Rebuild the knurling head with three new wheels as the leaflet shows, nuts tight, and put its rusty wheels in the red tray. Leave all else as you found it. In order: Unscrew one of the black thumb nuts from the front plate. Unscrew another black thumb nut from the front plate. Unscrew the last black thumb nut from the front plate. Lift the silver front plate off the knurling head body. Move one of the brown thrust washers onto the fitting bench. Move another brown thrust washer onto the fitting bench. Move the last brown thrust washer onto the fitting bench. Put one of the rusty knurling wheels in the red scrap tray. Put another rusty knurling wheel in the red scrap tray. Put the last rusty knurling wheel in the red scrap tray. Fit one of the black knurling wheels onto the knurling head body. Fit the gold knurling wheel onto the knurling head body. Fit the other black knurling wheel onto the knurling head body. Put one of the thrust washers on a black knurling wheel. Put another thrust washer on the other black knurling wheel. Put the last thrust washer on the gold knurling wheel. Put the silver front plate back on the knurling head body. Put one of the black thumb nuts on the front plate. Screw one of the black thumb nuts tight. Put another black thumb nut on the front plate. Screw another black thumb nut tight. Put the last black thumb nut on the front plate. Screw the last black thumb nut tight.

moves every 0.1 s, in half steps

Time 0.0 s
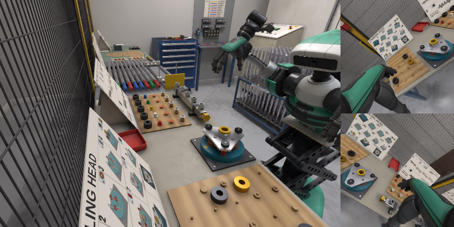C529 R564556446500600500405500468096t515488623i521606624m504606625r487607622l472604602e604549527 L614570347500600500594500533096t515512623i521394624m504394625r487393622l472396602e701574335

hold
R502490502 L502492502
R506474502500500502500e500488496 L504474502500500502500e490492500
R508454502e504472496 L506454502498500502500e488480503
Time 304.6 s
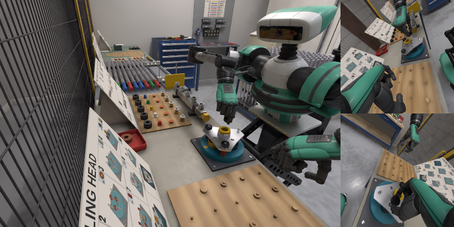C529 R559594402499600500501500400012t515529624i516567625m507545562r490543556l478542551e536553507 L576589326501600500576499435024t517480607i517426608m507457574r490460566l479461559e672546330

R567514479500486498500
R537524488500492500500
R514522495
R504512500
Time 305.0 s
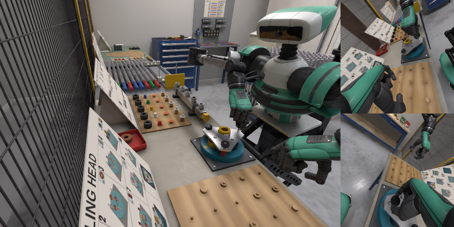C529 R569597398499600500507500400012t515529624i516567625m507545562r490543556l478542551e536554501 L576589326501600500576499435024t517480607i517426608m507457574r490460566l479461559e672546330

hold
hold
hold
R500500502
R500504502498500500500
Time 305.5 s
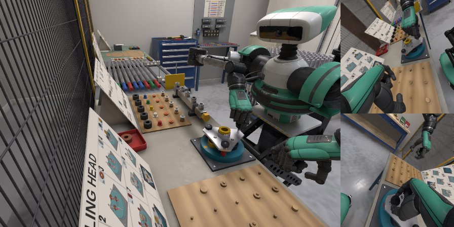C529 R569598399499600500507500400012t515529624i516567625m507545562r490543556l478542551e536554501 L576589326501600500576499435024t517480607i517426608m507457574r490460566l479461559e672546330

R500508502
R500508502
R500508500
R500508500
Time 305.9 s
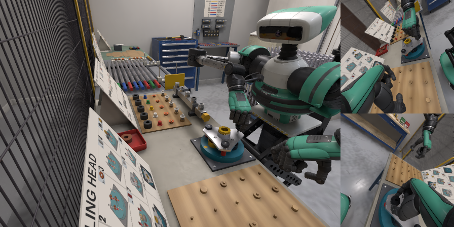C529 R569600399499600499507499400012t515529624i516567625m507545562r490543556l478542551e536555502 L576589326501600500576499435024t517480607i517426608m507457574r490460566l479461559e672546330

R500510500
R500510500
R500510500
R500508500
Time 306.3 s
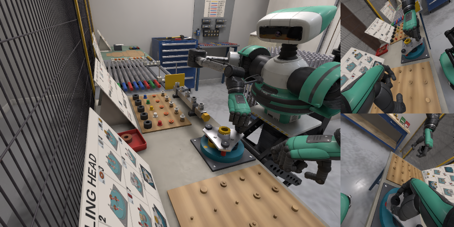C529 R569602399499600499507499400012t515529624i516567625m507545562r490543556l478542551e536557502 L576589326501600500576499435024t517480607i517426608m507457574r490460566l479461559e672546330

R500506502
hold
hold
R502502500500534500500
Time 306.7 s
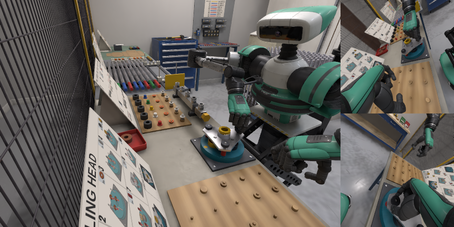C529 R569603399499600499506499400012t515529624i516567625m507545562r490543556l478542551e536557502 L576589326501600500576499435024t517480607i517426608m507457574r490460566l479461559e672546330

R502502500500568500500
R502502500500586500500e504466462
R500502500500582500500
R500500500500556500500
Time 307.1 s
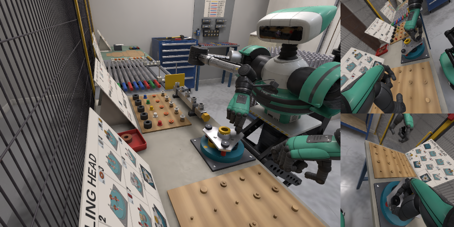C529 R569603399499600499454499411011t515529624i516567625m507545562r490543556l478542551e536552496 L576589326501600500576499435024t517480607i517426608m507457574r490460566l479461559e672546330

Rt502511497i501489497
Rt500504499i500496499
Rt500499500i500501500
Rt500499500i500501500
Rt500498500i500502500
Rt500498500i500502500
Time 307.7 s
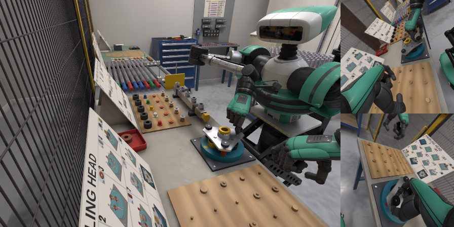C529 R569603399499600499449499414015t514527624i516569625m507545562r490543556l478542551e536551494 L576589326501600500576499435024t517480607i517426608m507457574r490460566l479461559e672546330

Rt500494500i500505500m500499502r500499501l500499501
R500500500i500503500m500499506r500499502
Rt501496500r500498506l501498505
Ri500501500m500500506r500499504l501499504
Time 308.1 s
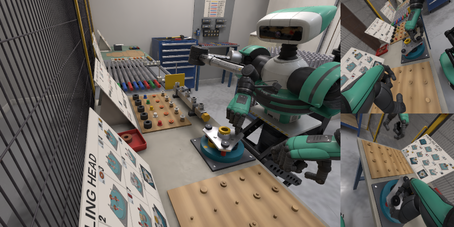C529 R569603399499600499449499414022t515521624i516572625m507544568r490541560l478540554e536551494 L576589326501600500576499435024t517480607i517426608m507457574r490460566l479461559e672546330

R502500502t500496500i499503500m500500506r501498504
R512500509i499504500m500499505r501498503l500500502
R521498517r500499503
R517498519i500501500l500500502
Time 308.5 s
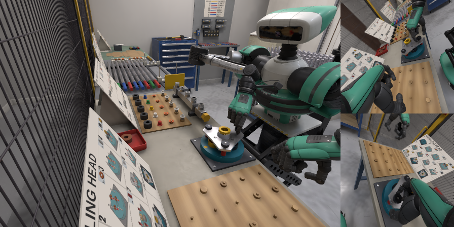C529 R571603401499600499449499414028t515518624i514579625m507543574r490539564l478539557e536551494 L576589326501600500576499435024t517480607i517426608m507457574r490460566l479461559e672546330

R507498520r500501501
R497500520r500501501l501500502
R489500523i501492500r500501502
R487500525i500489500
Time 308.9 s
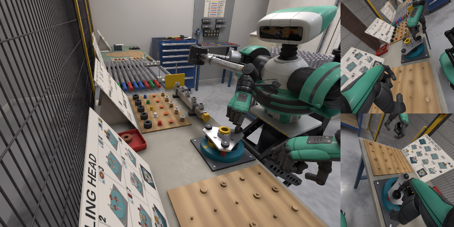C529 R570603404499600499449498414031t514518624i515585626m507543574r490540566l479539559e536551497 L576589326501600500576499435024t517480607i517426608m507457574r490460566l479461559e672546330

R493500524i501487499l500500501
R503500524i501485499
R511500520i502485499
R521500515i502486499
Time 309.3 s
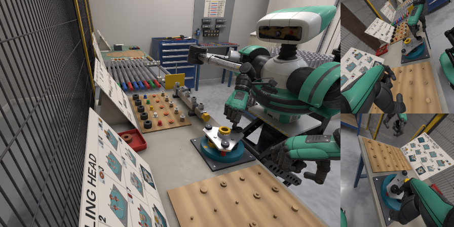C529 R570603408499600499448499414027t514518624i514576625m507543574r490540566l479539560e536552502 L576589326501600500576499435024t517480607i517426608m507457574r490460566l479461559e672546330

R524500507
R528500499
R528500493i502499500
R525500487i502503501
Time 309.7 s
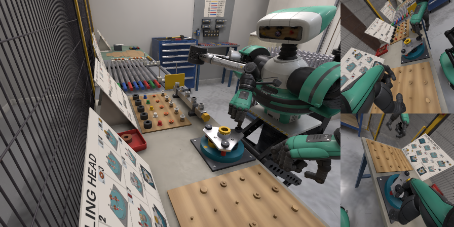C529 R575603408499600499449498414022t514518624i516566624m507543574r490540566l479539560e536552500 L576589326501600500576499435024t517480607i517426608m507457574r490460566l479461559e672546330

R521502481i501506501
R515502477i500508501e505492468
R507502474i500509501
R497502474i500510501
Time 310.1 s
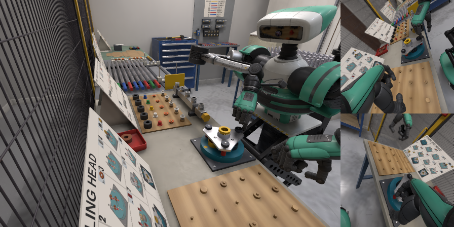C529 R577603404499600499449499414024t514518624i517570625m507543574r490540566l479539560e537550494 L576589326501600500576499435024t517480607i517426608m507457574r490460566l479461559e672546330

R489502476i499510501
R481500483i498509501
R480500491i498507500
R478500503i498504500
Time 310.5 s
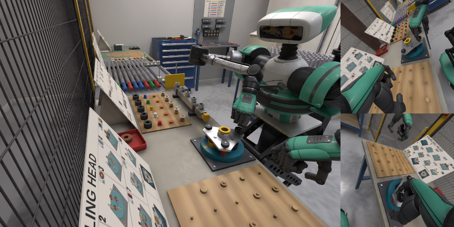C529 R575603401499600499450499414028t514518624i516579626m507543574r490540566l479539560e537551492 L576589326501600500576499435024t517480607i517426608m507457574r490460566l479461559e672546330

R478500511i498501500
R477500519
R479500523i498495500
R485500525i499492500
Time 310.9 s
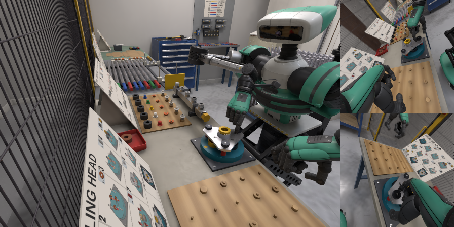C529 R570603404499600499449499414032t514518624i514586626m507543574r490540566l479539560e536552497 L576589326501600500576499435024t517480607i517426608m507457574r490460566l479461559e672546330

R495500524i500489500
R503500522i501488499
R509500520i502487499
R517500513i502488499
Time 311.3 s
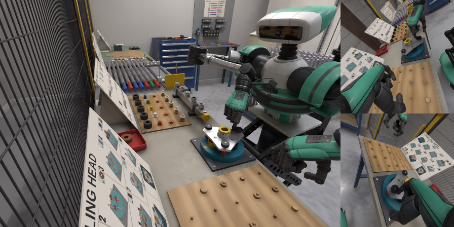C529 R570603408499600499449499414028t514518624i513579625m507543574r490540566l479539560e536552502 L576589326501600500576499435024t517480607i517426608m507457574r490460566l479461559e672546330

R524498509i502489499
R530498501i502491499
R534500494i502493500e503488476
R529500485i502500500e503490470
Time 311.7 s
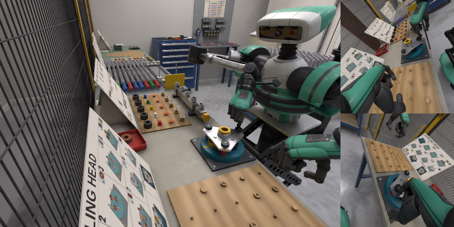C529 R574603408499600499449498414022t514518624i515567624m507543574r490540566l479539560e536551500 L576589327501600500576499435024t517480607i517426608m507457574r490460566l479461559e672546330

R523502481i501504501
R515502477i501507501
R507502476i500509502
R497502474i500510501
